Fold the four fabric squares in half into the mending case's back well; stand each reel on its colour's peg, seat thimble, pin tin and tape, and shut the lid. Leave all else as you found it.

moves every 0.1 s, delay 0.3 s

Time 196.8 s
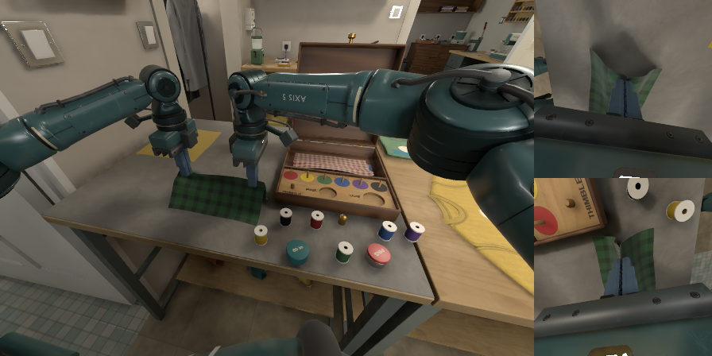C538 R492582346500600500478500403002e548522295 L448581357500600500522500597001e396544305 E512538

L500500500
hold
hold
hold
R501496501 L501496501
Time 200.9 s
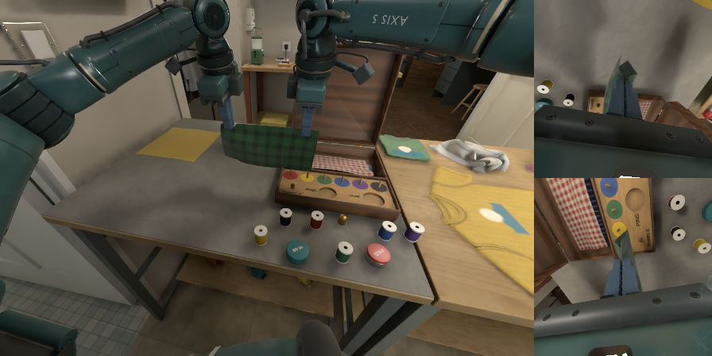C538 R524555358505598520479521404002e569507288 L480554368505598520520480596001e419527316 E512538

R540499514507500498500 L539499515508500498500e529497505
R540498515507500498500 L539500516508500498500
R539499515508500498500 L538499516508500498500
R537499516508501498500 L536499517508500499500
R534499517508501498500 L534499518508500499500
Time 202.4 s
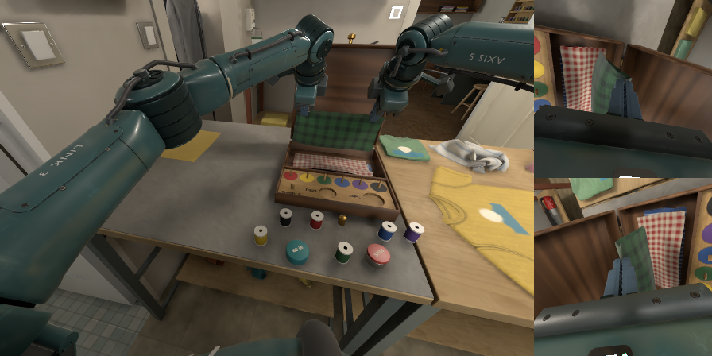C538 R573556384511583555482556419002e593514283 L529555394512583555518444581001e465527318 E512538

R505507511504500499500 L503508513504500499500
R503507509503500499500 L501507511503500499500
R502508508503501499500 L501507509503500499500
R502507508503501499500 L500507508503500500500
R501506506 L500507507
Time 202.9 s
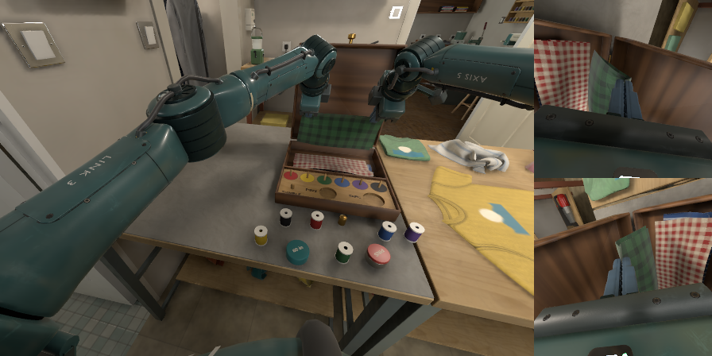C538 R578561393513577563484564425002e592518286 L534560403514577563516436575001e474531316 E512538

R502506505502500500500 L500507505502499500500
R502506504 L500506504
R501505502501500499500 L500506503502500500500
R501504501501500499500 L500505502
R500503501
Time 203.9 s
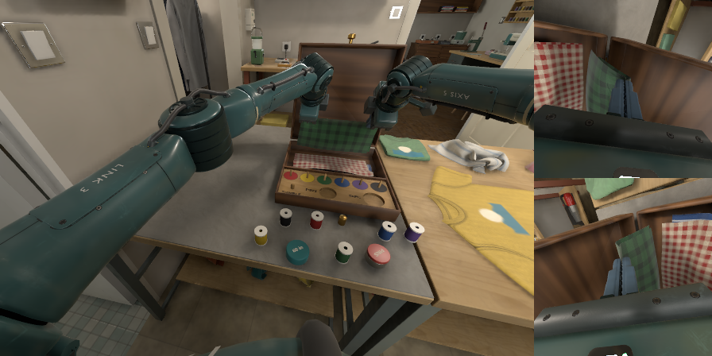C538 R579566397514573567485568428002e591522288 L535565407514573567516432571001e477535316 E512538

R500503500 L499504500
R500507500 L498507500
R499510500 L498509500
R500509499 L498509500499500500500
R500507499 L498508499
R500506499499500500500 L498507498
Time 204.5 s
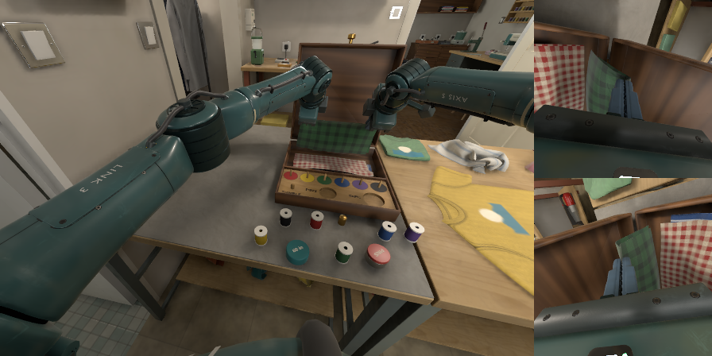C538 R579568397514573566485568428002e591523288 L534567407514573567516432571001e475535316 E512538

R500505499 L498506498
R500504499499500500500 L499505498499500500500
R500504497499501500500 L499504497498500500500e499497501
R499504496498501501500 L498504496498499501500
R499502494497500501500 L497502494497499501500
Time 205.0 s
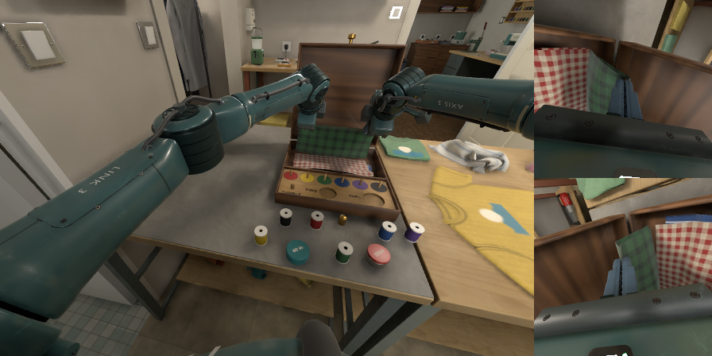C538 R578572397514574566485567427002e591524288 L534571407515574566516432572001e473537318 E512538

R499502492496500501500 L498502492496500501500
R499502490495500500500 L498502491495500501500
R498502490495500501500 L497503490495500501500
R498502490495500501500 L497503490495500501500
R498503490495500501500 L497503490495500501500
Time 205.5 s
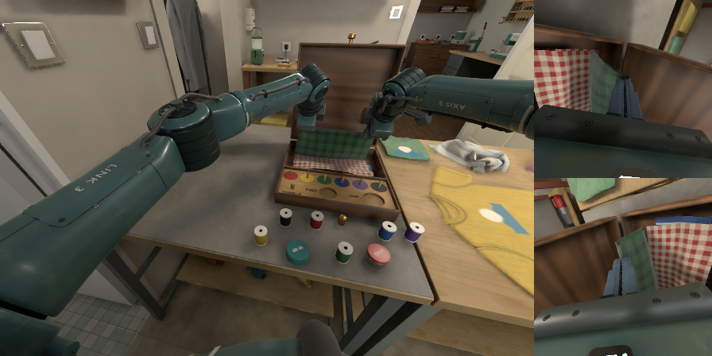C538 R577573394513578562483563424002e592524288 L533573403514578562516437576001e471536318 E512538

R499504490495500501500 L498504491496500501500
R499504491496500501500 L498505492496500501500
R499504492496500500500 L498506492495500501500
R499505492495500500500 L498506491495499501500
R499506492495500501500 L498506492496499502500
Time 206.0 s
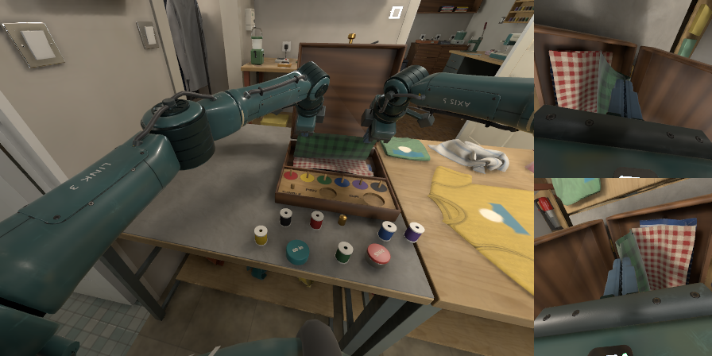C538 R576575389512583555483557419002e593523287 L532574399512582556517443580001e469536319 E512538

R499507492496500501500 L498506492496500502500
R499507491496500501500 L498507492496500501500
R498507491496500501500 L498507492496500501500
R498507492496500500500 L498507492496500501500
R499507492496500500500 L498507492496500501500
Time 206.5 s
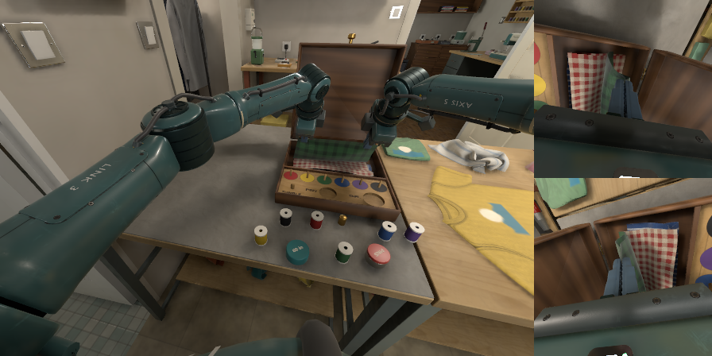C538 R575578384510587548482550415002e594523286 L531577394510587548519451585001e468537319 E512538

R499508492497500501500 L498508492
R499508492497500501500 L498509492497500500500
R499508493497500500500 L498509493497500501500
R499509493497500500500 L498509493497500501500
R499509493497500501500 L498509493497500501500
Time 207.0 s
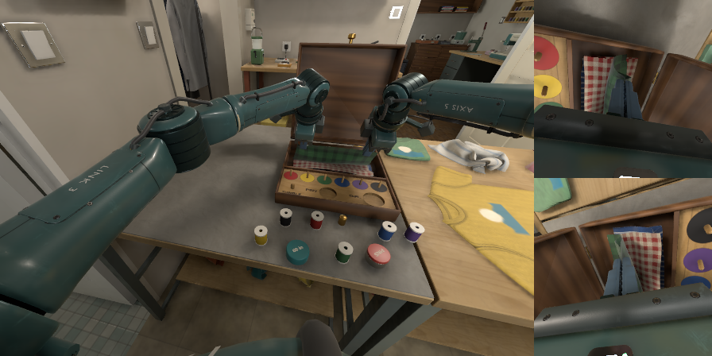C538 R575582380509590543481544412002e595524286 L530581390509590544519455587001e467538320 E512538

R499508493497500501500 L498508493497500501500
R499507494 L498507494497500501500
R499508494498501500500 L498507495
R499508495497501500500 L499508495498499500500
R499507495 L499508495498499500500
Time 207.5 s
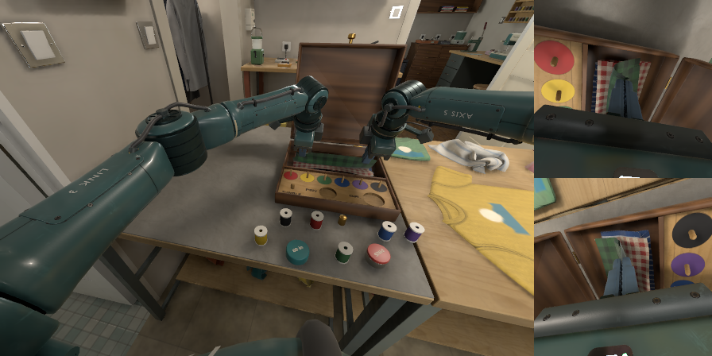C538 R574586376508592538481539410002e597525285 L529586386508592538520461590001e465540320 E512538

R499506495498500500500 L499507495498500501500
R500506496 L499506496498500501500
R500506496498500501500 L499506496
R500506496 L499506497499500500500
R499503498499500500500 L499504498
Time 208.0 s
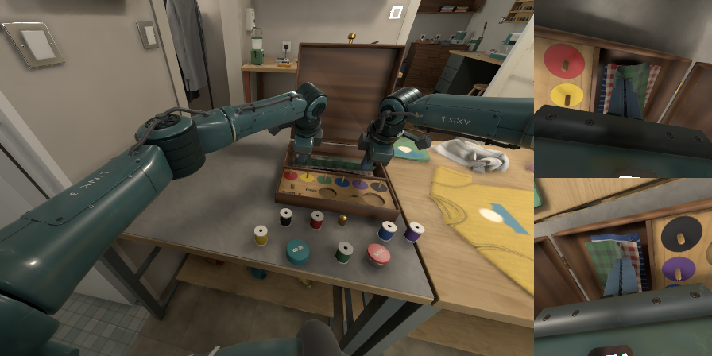C538 R573590374508593535480536409002e597526285 L529590384508593535520464591001e464542321 E512538

L499501499
R500500500
hold
hold
hold
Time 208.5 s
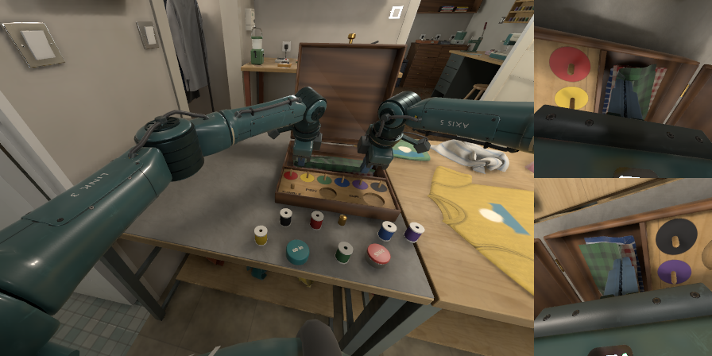C538 R573592373507594533480534408002e598527285 L529591382508594534520465592001e463543321 E512538

hold
R501500502500500500514 L500500502500500500514
R502499503 L500499504
R500499503
R499499501 L501499500
R499496498 L500496498
R499492496 L500492496
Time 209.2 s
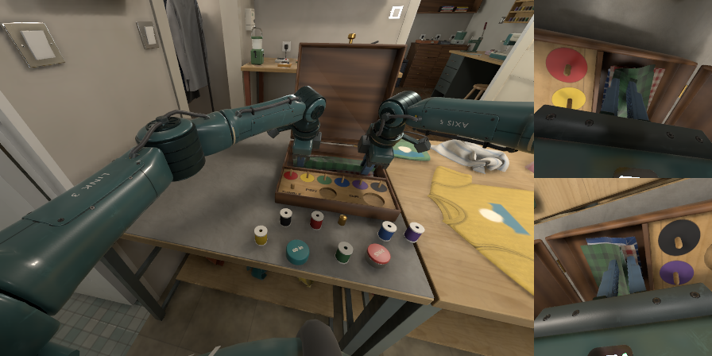C538 R573592373507594533480534408016e597527286 L528591383508594534520465592015e463543321 E512538

R499488495 L499488495e496490501
R498486494e502488495 L499486494
R499484495 L499484495
R499483495500500500506 L499483495499500500506
R499484496499500500500 L499483496
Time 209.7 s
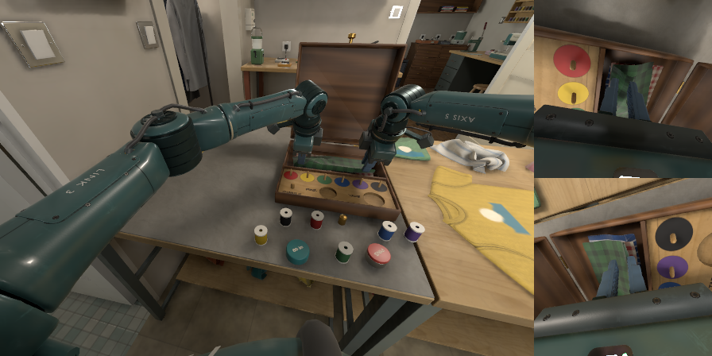C538 R573588372507594534480534408016e598525285 L528587382507594534520465592015e462541321 E512538

R499482496499500500509 L500483496499500501509
R499483497498500501500 L499483497498500501500
R499484497498500501506 L500484497498500500505
R499486498 L500487498498500500500
R499489499499499500500 L500489499
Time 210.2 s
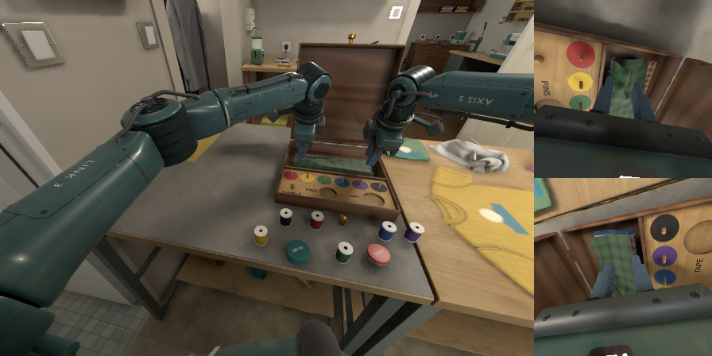C538 R572579370507594533480533408028e598520283 L528578380507594533520467592029e461536321 E512538

R500494500 L500493500
R500498500499500500500
hold
hold
R499505504501500500495 L502504502500500500496
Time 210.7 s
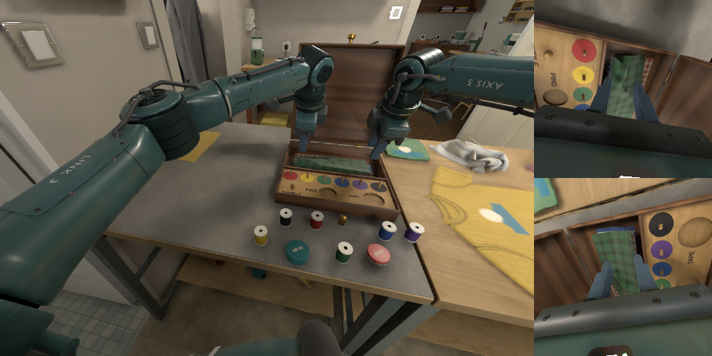C538 R572574369506595530480531407034e598518282 L528573379507595530520469593034e463533320 E512538

R497509509501500500489 L505508505501500500489
R495512512 L508512507
R494513513501500500494 L508513508501500500495
R494514513 L508513508501500500500
R495515512502500499497 L508514508502500500496
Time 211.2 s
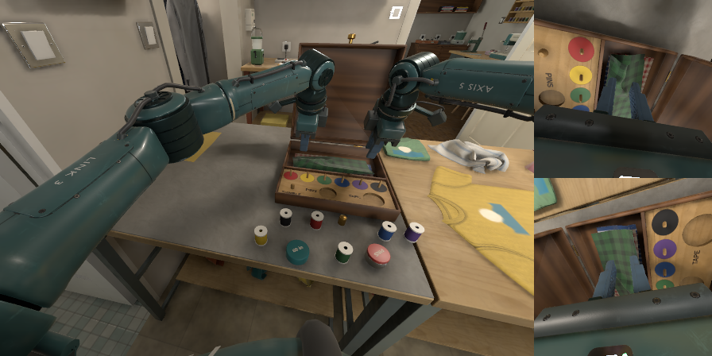C538 R571576371507595531480531407023e596519284 L529575380507595531520468593023e464534320 E512538

R495515511 L507515507
R497515509 L505514507501500499500
R499514507501500500500 L504514506
R500514504 L502514505501500500500
R500513503501500500500 L501513503
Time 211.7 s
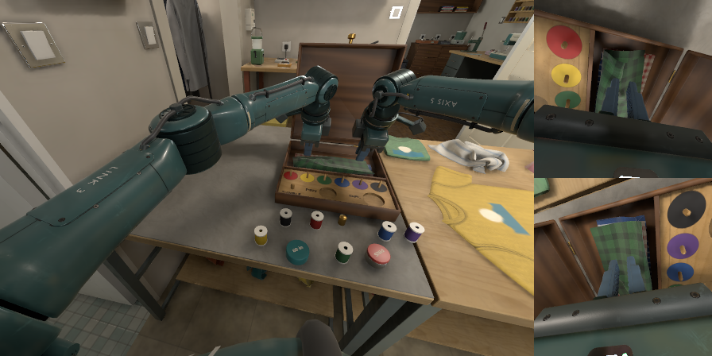C538 R568583377507594533481534408014e591524288 L533583384507594533520466592013e471538318 E512538

R501512502 L501512503501500500500
R501511502501500500500 L500511503501500500500
R500510502 L500510503
R500509501 L500509502
R500508501 L501509501
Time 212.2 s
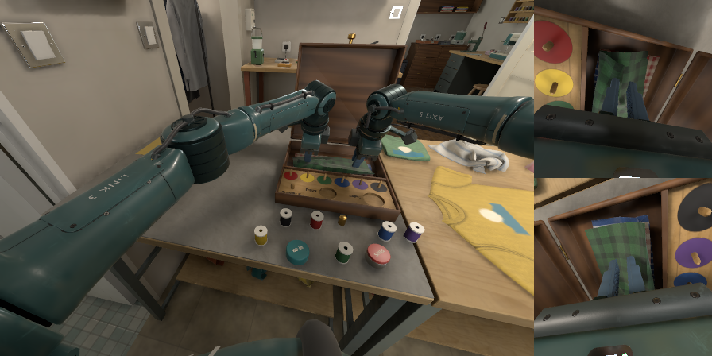C538 R568590379507594534481535408014e590528290 L534590386507594534520465592013e474541317 E512538

R500507500 L500507501
R500505500 L500505500501500499500
hold
R501503500
hold
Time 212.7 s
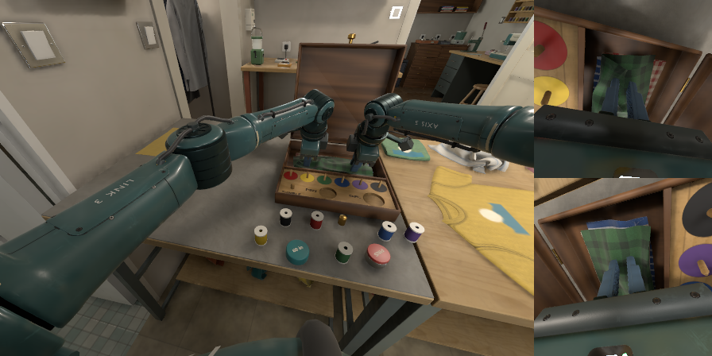C538 R568594380507594535481535408014e589530291 L534594387507594535520465591013e475544317 E512538

hold
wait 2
R500497499 L500495499
R500491498 L499490498499500501500
R499485496 L498485497
R498481494499500500500 L498483495499500500500
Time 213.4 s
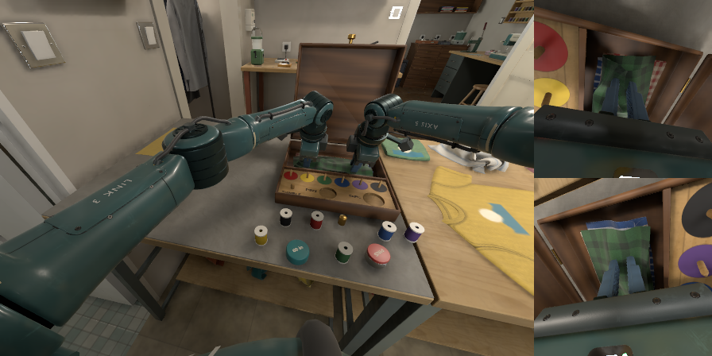C538 R568595380507594535481535408014e590531291 L534594387508593535519464591013e474545318 E512538

R498479493 L497481494499500500500
R500479492498500500507 L496481493498500500507
R501480490 L495481492e490486503
R502480488499500501509 L494481492498500500509
R503481487499500501500 L493481493
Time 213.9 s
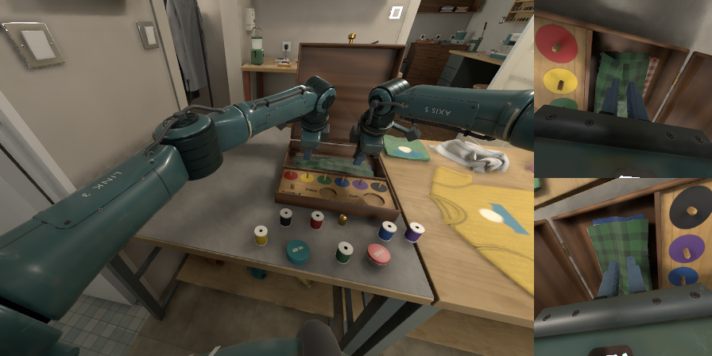C538 R568586377507594534481534408015e591526289 L533585385507594534520465592014e472541318 E512538

R504482488498500500506 L494483492498500501506
R503486490 L493487493
R503489491499500500500 L495489494
R502494494 L497494497499500500500
hold
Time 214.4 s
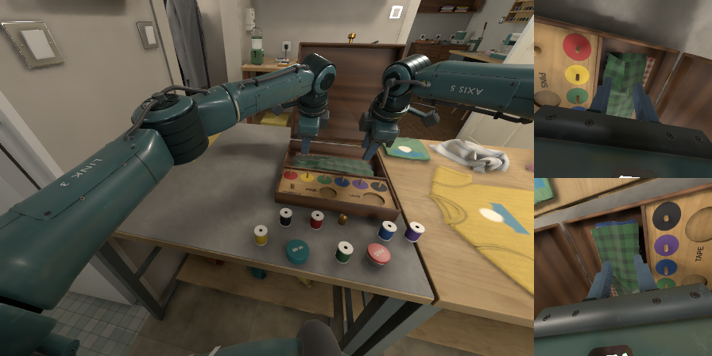C538 R569575371507595531480532407034e595520285 L530576381506595531520468593034e466534319 E512538

hold
hold
R500500500
hold
R499500499 L495500500500501500500
R498500498499500500500 L488499500500503501500
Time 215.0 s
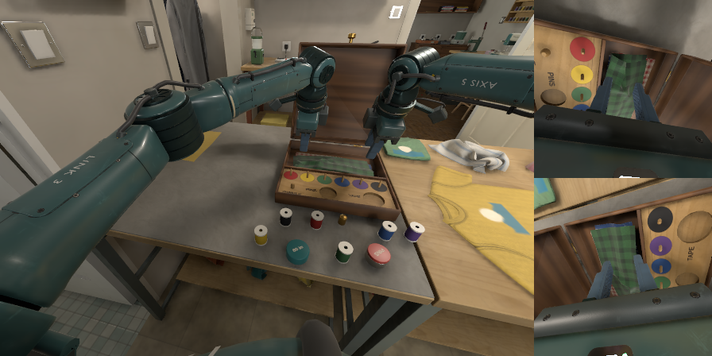C538 R570573369507595530480531407034e597518283 L529573379506595530520469593034e465533320 E512538

R496499496 L480498501499504502497
R495499495498500501500e499495499 L477498502498504503500
R495500494 L474498502498505504500
R495500494498500500500 L473498502498506504500
R494500493498500500500 L470499502498506504497
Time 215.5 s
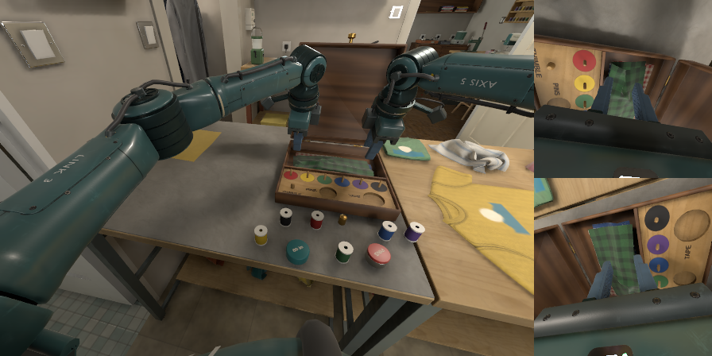C538 R569573368507595529480530407034e596518283 L523573380506595529525470592031e460533321 E512538

R494499493498500501500 L468499503499506504500
R494500492498500501500 L467499504499507504500
R493500492497500500500 L466500505498508504500
R493500492497500500500 L464501506498508504496
R492500492498500501500 L462501508499507504500e476498498
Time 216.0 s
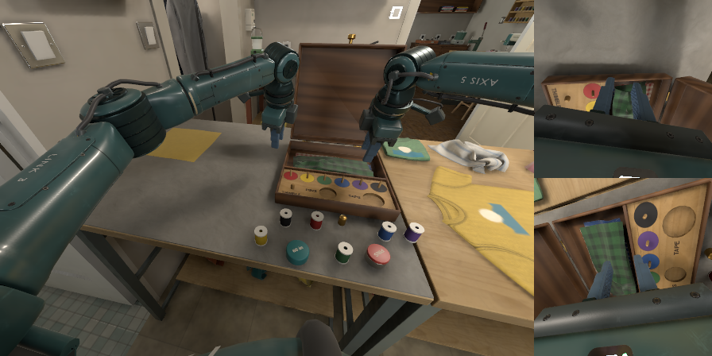C538 R566574364505596526479526406034e596516282 L507572381502596527536474590028e448533322 E512538

R493500491498500501500 L460502509499507505500
R493499491497500501500 L458503511499509505500
R492499491497500500500 L455505513499509506496
R491500491497500500500 L453508515499509506500
R491500491497500501500 L453510516499509506500
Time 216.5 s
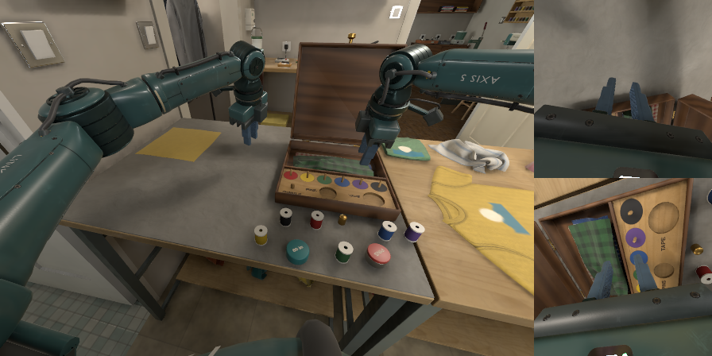C538 R562573360505597522479523405034e596515282 L490572385499597524549479585024e436533321 E512538

R492500491497500501500 L452512517499509507500
R492500490 L453513517499510507496e488503498
R492499490498500500500 L454513517499509506500e490501498
R492499490497500501500 L457513517499509506500
R491500491496500501500 L461514516499508505500
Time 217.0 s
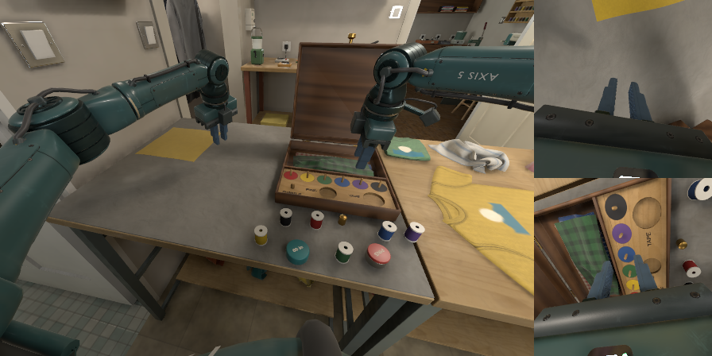C538 R558573355504599517479517404034e596514282 L463578394491597523566488574016e426535320 E512538

R492500491497500501500 L466515514499507504500
R491500491497499501500 L471515512499506504500
R492499490 L477514511499506503500
R492500490497500500500 L482514509499506502500
R492499491 L485515508500505501500
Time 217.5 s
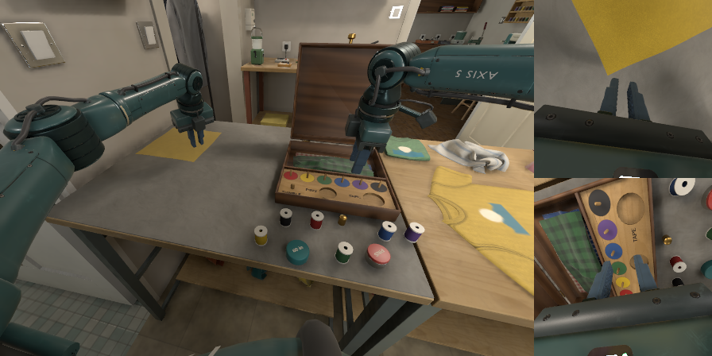C538 R554573350503599512479512403034e595513282 L443585401487596523576495564016e423538319 E512538

R492499492497500501500 L488515507500503501500
R492499492497500501500 L492515505500502501500
R493500492 L496512503500502501500
R493500491498500500500 L498509501
R494500492498500501500 L500507500
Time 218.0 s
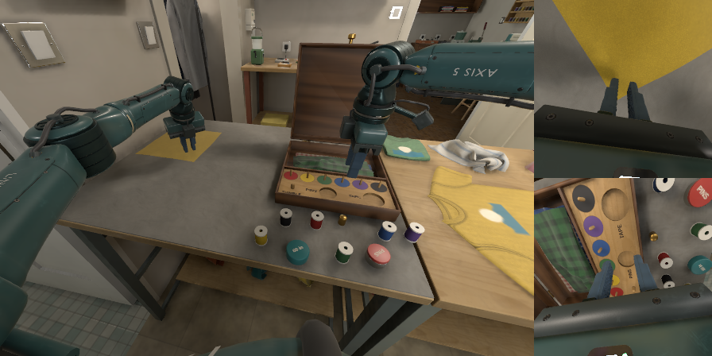C538 R549573345501600507479507403034e595513282 L433593406485596523582499557016e425542320 E512538

R494500493497500501500 L500506500
R494500494 L500505500
R494500494498500500500 L500504500
R495499494 L500503500
R495499494498500500500 L500502500
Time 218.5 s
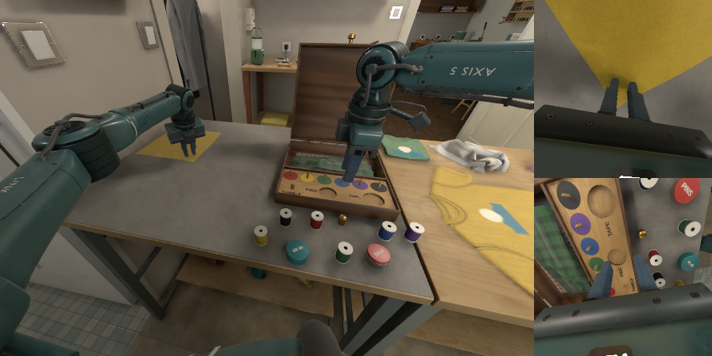C538 R546573341501600503479503402034e594512282 L432598407485596523583500556016e426545320 E512538

R496500495 L500501500
R497500497499500501500
R499500498 L500501500500500500497
L500501500500500500496
L500501500500500500509
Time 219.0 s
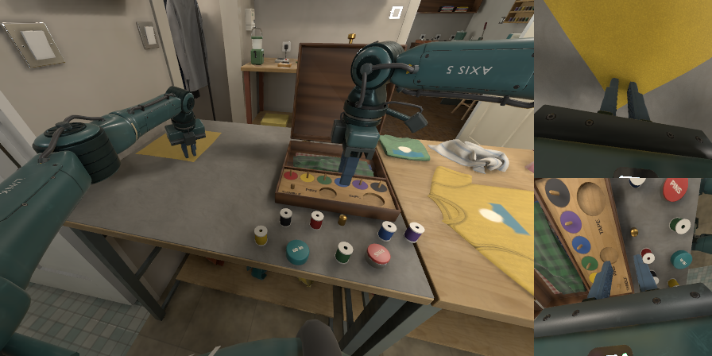C538 R543572338501600500479500402034e593512282 L432599407485596523583499556016e426545320 E512538

hold
hold
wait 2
L502501497499500500500
L505502494
L506502491499500499500
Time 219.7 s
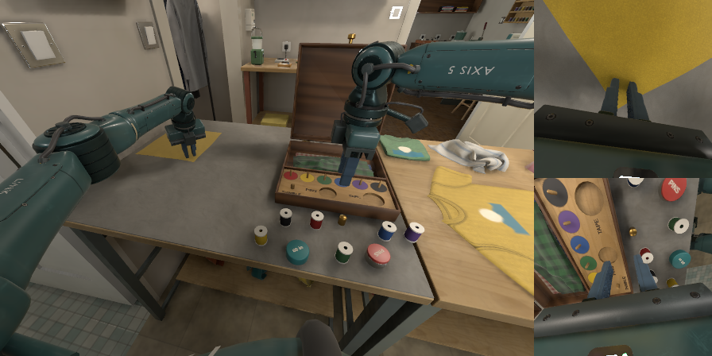C538 R543572338500600500479500402034e594512282 L432599407485596524583499556014e426545320 E512538

L507502488498500499500
L508503486498500499500
L510503485497501498500
L510503484497501498500e488498496
L511503482496500498500e489496496
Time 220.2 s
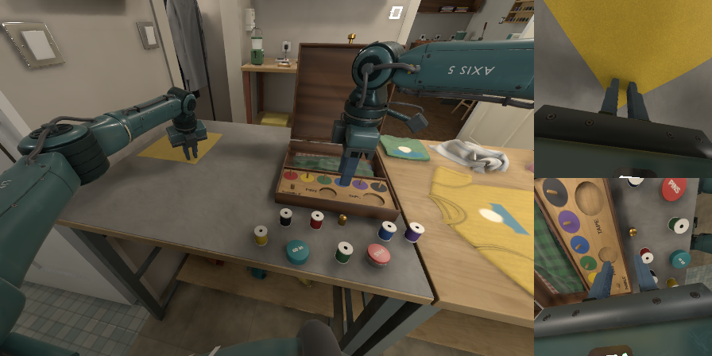C538 R543572338500600500479500402034e594512282 L435599403486597522583500556014e422545319 E512538

L512503480496500498500
L513503479495501497500
L514503477495501497500
L514503476495500497500
L515503475495500497500
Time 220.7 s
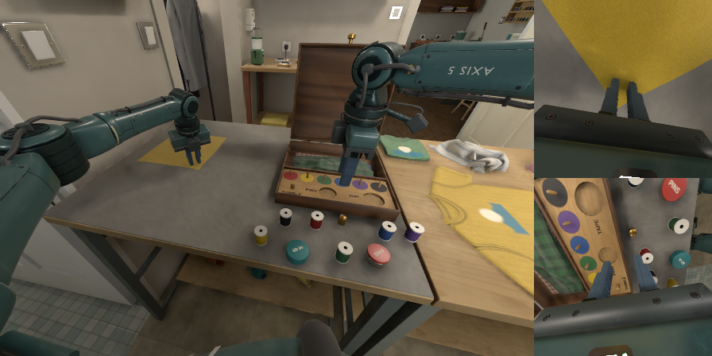C538 R543572338500600500479500402034e594512282 L440599395488598518583500555014e415544317 E512538

L516503475495500497500
L516503475495501497500
L515503475495501498500
L515503475495500498500
L515503474496500498500
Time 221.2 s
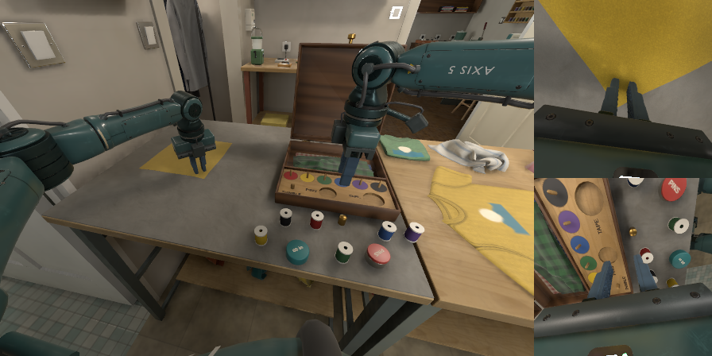C538 R543572338500600500479500402034e594512282 L447599383494599511584499555014e410545314 E512538

L516503474496500498500
L516503474496500498500
L515503475497500498500
L515502475
L515502475498500499500e496497498
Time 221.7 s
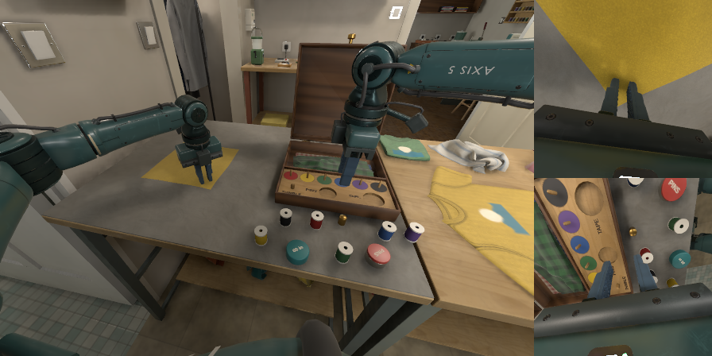C538 R543572338500600500479500402034e594512282 L456599369498600504584500554014e406545312 E512538

L515502475e497497498
L515502475
L515502476
L515502476
L515502476498501500500
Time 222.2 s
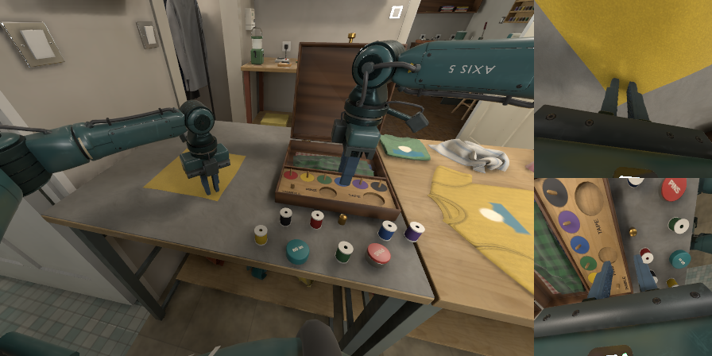C538 R543572338500600500479500402034e594512282 L463599357499600502584500555014e404545310 E512538

L515502477
L514502478
L513502478
L513502478499500499500
L513502479
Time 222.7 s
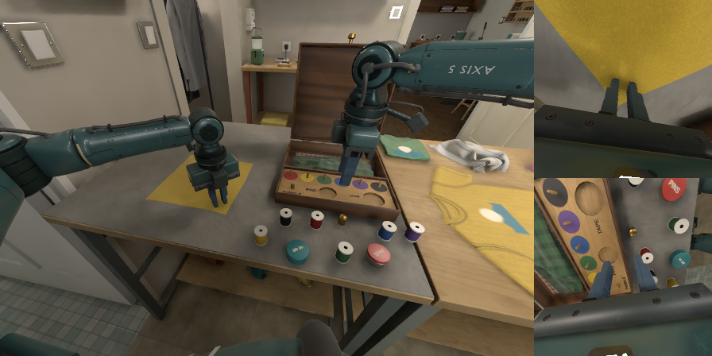C538 R543572338500600500479500402034e594512282 L470599346499600501584500554014e404545311 E512538

L512502480
L512502481
L511502482
L511502484
L510502485
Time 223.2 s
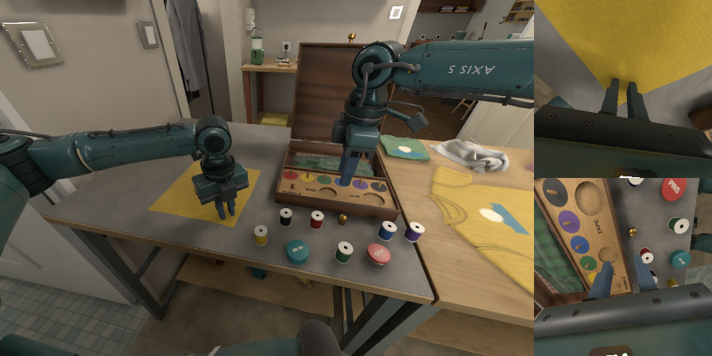C538 R543572338500600500479500402034e594512282 L476599336500600501584500554014e405546311 E512538

L509502486
L507502487
L505502491
hold
hold
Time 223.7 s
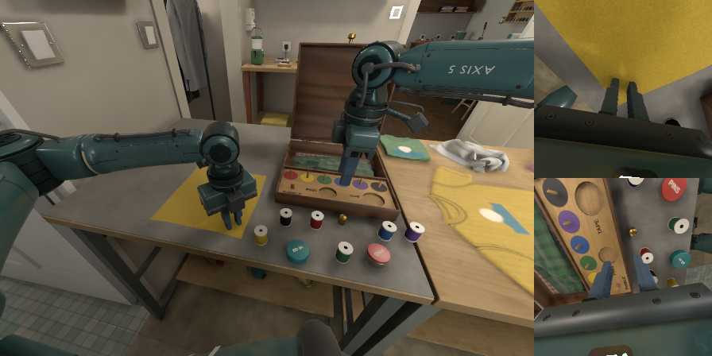C538 R543572338500600500479500402034e594512282 L481599328500600501584500554014e407546313 E512538

hold
L501500499
R499500500 L501497500
L500494500
R498500500 L499492501500499500500
R497500500 L499492501e499492500
R496500500 L498493502500498500500
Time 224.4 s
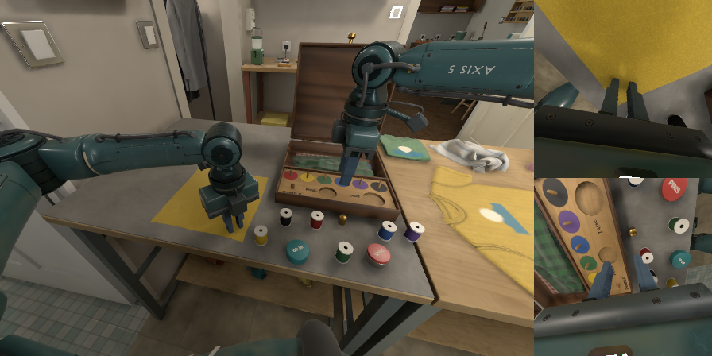C538 R543572338500600500479500402034e594512282 L482599326500600500584500554014e408546313 E512538

R496500500 L497493503500498500500
R495501501 L495493505500497500500
R492501501 L491493507500495500500
R489501501 L487494510500493500504
R484501502 L483494513500490500500
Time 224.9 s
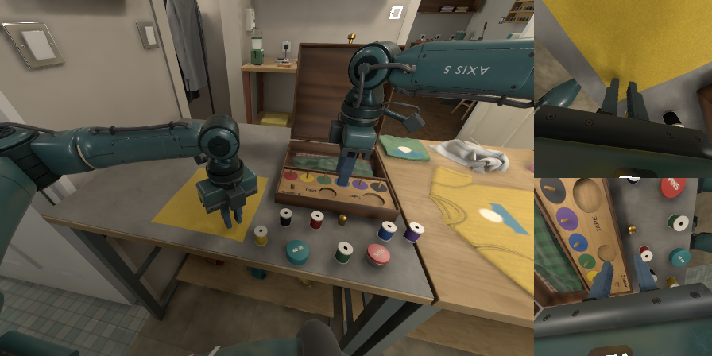C538 R541572338500600500479500402034e593512282 L481595327500600500583500556014e408544313 E512538

R479502503 L480494516500489500507
R473503504 L477494518500488500500
R469504504 L475495519500487500510
R466506505500501500500 L476496520500487500500
R464507505 L477497519500487500500
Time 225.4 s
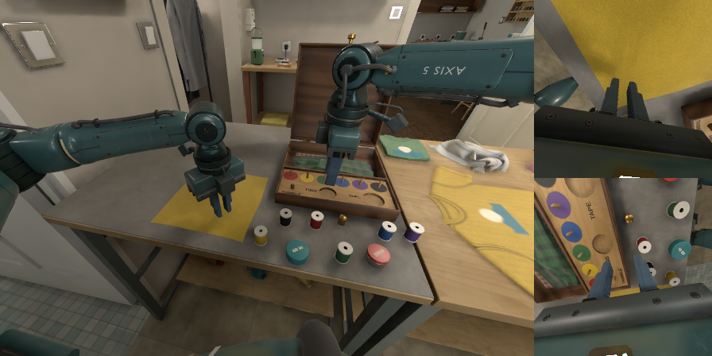C538 R534573339500600500479500402034e587512285 L474591333500600500574500567015e402543310 E512538

R464507505 L479498517500488501500
R466507505500500500500 L481500515501489501503
R469507505500501500500 L483501514501491500500
R471508505 L483501514500491500500
R475509504 L484501514500491500500
